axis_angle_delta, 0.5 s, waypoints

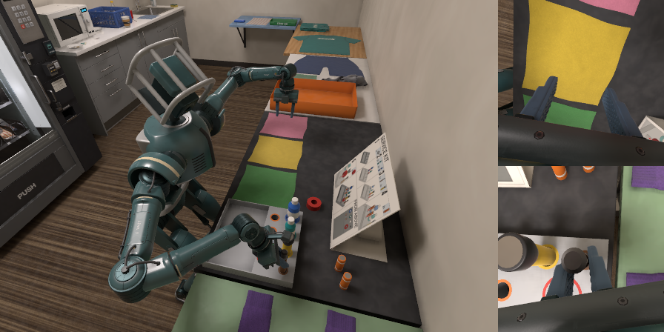R 487 -295 94, 53 15 -83, 26 -97 -1, 19. L 378 421 209, 0 -1 -100, 100 1 0, 60. Base. Camera 505 -765 863, -20 74 -64, 97 24 -2

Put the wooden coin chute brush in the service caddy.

right position: 0.0 0.0 -1.8; gripper: 1.6
left position: 0.0 0.0 0.0
base: 0.0 0.0 0.0
